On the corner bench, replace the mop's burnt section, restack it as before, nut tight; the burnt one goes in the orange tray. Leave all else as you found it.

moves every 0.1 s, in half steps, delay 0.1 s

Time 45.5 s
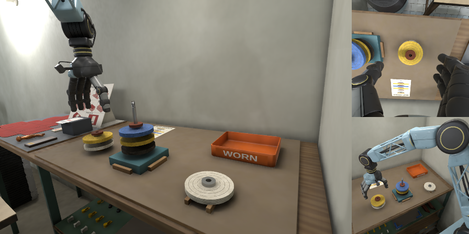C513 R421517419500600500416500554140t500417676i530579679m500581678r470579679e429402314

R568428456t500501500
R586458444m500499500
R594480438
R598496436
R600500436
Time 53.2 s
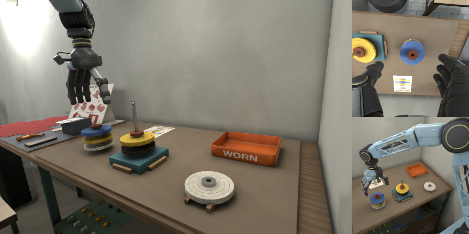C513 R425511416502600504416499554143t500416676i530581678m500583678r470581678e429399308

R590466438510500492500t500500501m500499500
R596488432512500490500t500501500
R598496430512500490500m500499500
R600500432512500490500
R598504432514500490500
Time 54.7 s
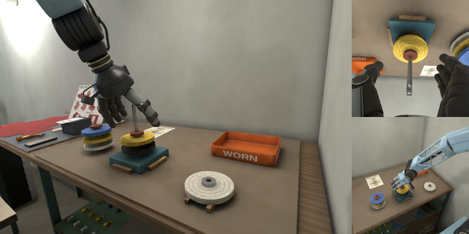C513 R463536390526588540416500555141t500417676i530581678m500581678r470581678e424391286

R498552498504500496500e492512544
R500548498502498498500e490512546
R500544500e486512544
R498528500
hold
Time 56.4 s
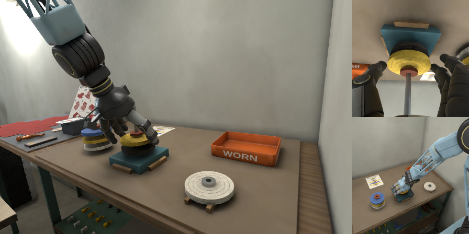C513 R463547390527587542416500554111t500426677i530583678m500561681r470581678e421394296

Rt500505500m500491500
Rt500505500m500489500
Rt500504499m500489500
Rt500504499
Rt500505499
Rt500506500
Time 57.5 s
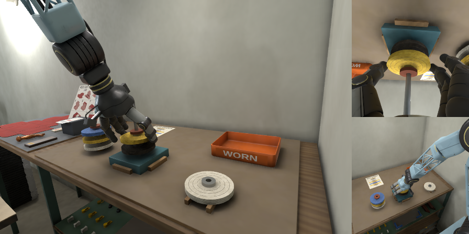C513 R463544390526588540416500554105t500430676i530582678m500559681r470581678e425393293

R502480500492500506500
R502478500490500506500
R502480500490500508500
R502478502488500508500
R504472502480500514500e524502498
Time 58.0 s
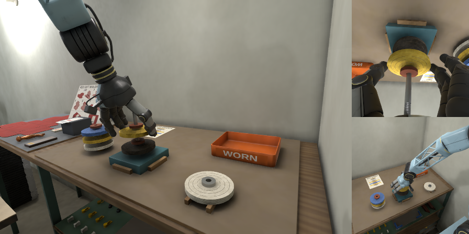C513 R463539391521592532416500554105t500431676i530582678m500560681r470581678e431393289

R504466504472500518500
R504466506468500522500
R504470504466500524500
R504472504468500522500
R504474504470500520500
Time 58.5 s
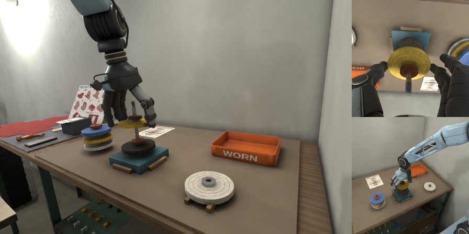C513 R463533391507599510416500554105t500431676i530582678m500560681r470581678e440396293

R502480502478500514500
R502488502484500510500
hold
R500496498
hold
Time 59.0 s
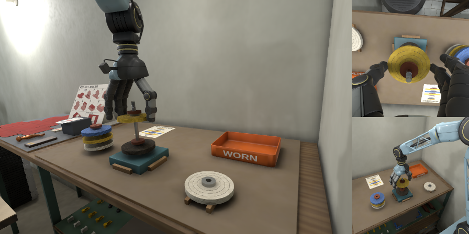C513 R464529392498600496416500554105t500431676i530582678m500560681r470581678e445399298

hold
hold
Rt500510500i500495500r500495500
Rt500518501i500485503r500485503
Ri500485503r500485503
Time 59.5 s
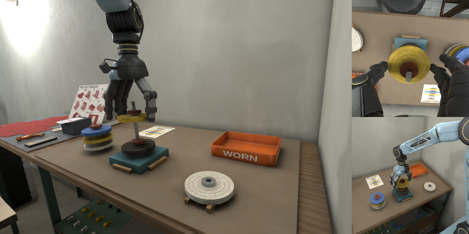C513 R464529392498600496416500554105t500432676i530577679m500560681r470576679e445399298

Ri500485502m500487500r500485502
R498498500t500515501i500489501m500485500r500489501
Ri500491500m500484500r500492500
Ri500493500r500493500
hold
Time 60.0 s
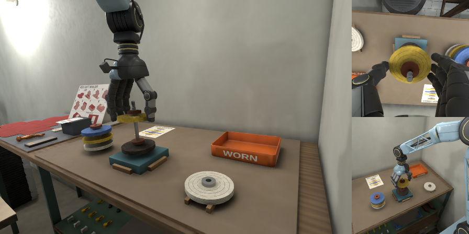C513 R464529391498600496416500554104t500434677i530559681m500562681r470559681e445399298

hold
hold
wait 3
R500492498504500498500
R500484496508500496500
R500472496508500496500
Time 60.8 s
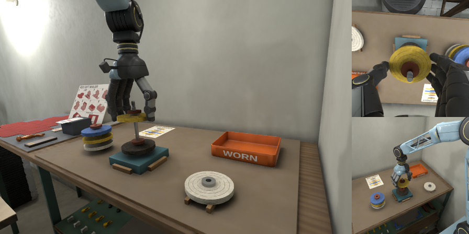C513 R464527391500600499416500554104t500435677i530557681m500562680r470556681e443397296

R500462498
R500444500
R498424500
R494414502
R486422508
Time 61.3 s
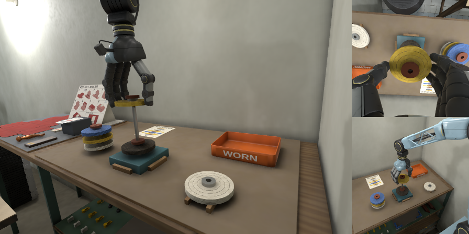C513 R463511391500600500416500554104t500435677i530557681m500563680r470557681e438394289

R464446524
R438474540
R418492554
R408498562
R404500564
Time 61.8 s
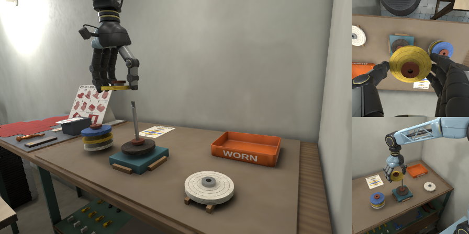C513 R446505403500600500416500554104t500435677i530557681m500563680r470557681e435395294

R404502564
R404506562
R408514560
R416534554
R430558546
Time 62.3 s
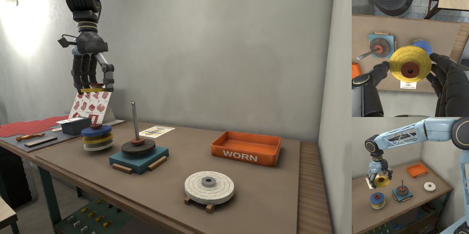C513 R423510418500600499416501554104t500435677i530557681m500563680r470557681e434400308

R452580530
R472592518
R488596506
R498592502
R502572500
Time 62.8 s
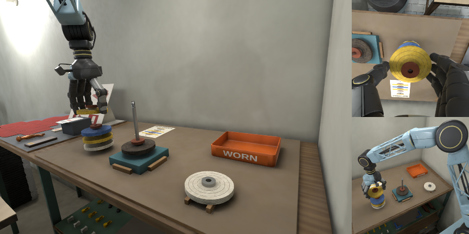C513 R417531421500600499416501554104t500435677i530557681m500563680r470557681e435407321

R502546498
R500520498
hold
hold
hold
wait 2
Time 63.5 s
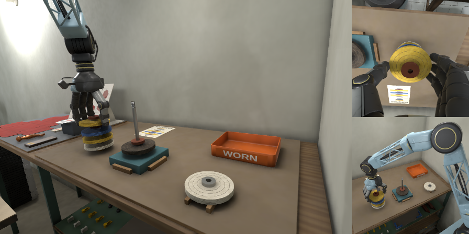C513 R417537421500600500416500554104t500435677i530557681m500563680r470557681e435409323

R502506500t500510500i500497499m500487500
R504512498t500503500i500499500m500496500
R504512498t500499500i500501500m500501500r500501500
hold
Rt500499500i500502500r500502500
R502498500t500499500m500500501
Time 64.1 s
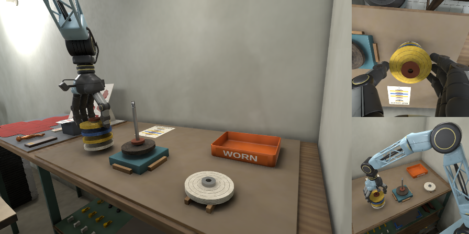C513 R418539421500600500416500554108t500433677i530558681m500565680r470558681e436409324

R502484500t500497500i500504500m500502500r500504500
R500464500t500492500i500510500m500509500r500509500
R500432498t500488500i500515499m500514499r500515499
R504406496t500488499i500517498m500516498r500518498
R520392486502500498500i500515498m500513498r500515498
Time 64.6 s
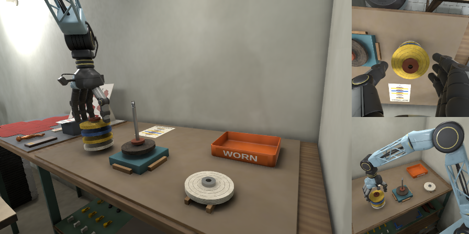C513 R418527421500600500416500554131t500423677i530572680m500578680r470572680e434405318

R538394474504500496500t500493499i500509498r500509498
R562418456508500494500i500503499m500503499
R582446442510500494500t500497500m500500499
R596476432512500492500m500498500
R600492430512500492500i500501500m500498500
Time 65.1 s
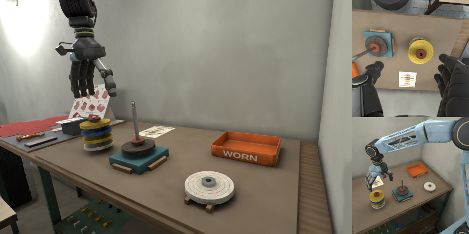C513 R435509410505600508416500554144t500417676i530580678m500584678r470581679e431395297

R600498430512502490500m500498500
R600502432512502490500m500497500
R594512434516500488500
R584530440518500488500
R558562458522500484500
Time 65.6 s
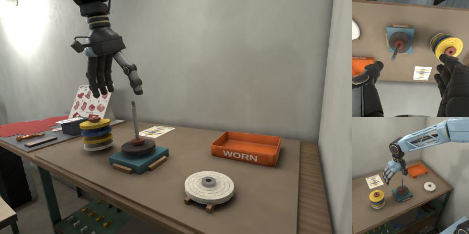C513 R459512393513597521416499554140t500417676i530581678m500581678r470581679e426390280

R532588476524500482500
R510586490520500484500
R500568496516500488500
R496554498514500490500
R496554500512500492500
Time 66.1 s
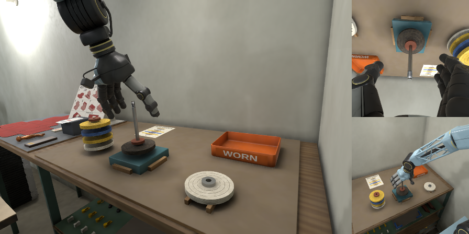C513 R464530390524590536416500554140t500417676i530581678m500581678r470581679e426390281

R496552500510500494500
R496550500506500496500
R498548500504500498500e498510538
R500546500504500498500e500512538
R502546500
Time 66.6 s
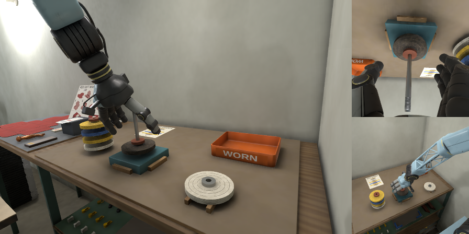C513 R463542390527587541416500554140t500417676i530581678m500581678r470581679e426392291

R500544500
R498542500
R498538498e498512538
R500532500e516512528
R502520500
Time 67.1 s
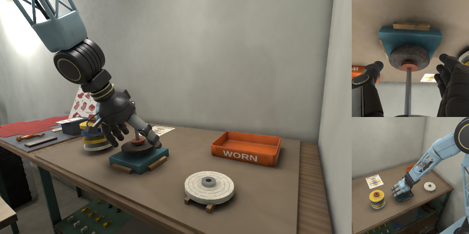C513 R463553390527587542416500554140t500417676i530581678m500581678r470581679e425396301

hold
hold
hold
hold
Rt500503500i500501500m500496500
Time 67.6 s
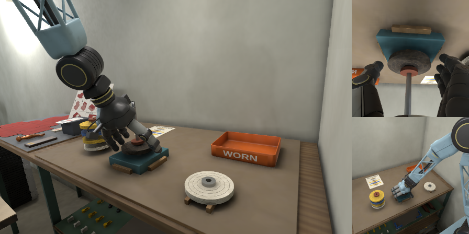C513 R463554390527587542416500554140t500417676i530581678m500581678r470581679e426396301

Rt500507501m500485503
Rm500485503
Rt500507501m500485503
Rt500506501m500488501
Rt500506500m500491500
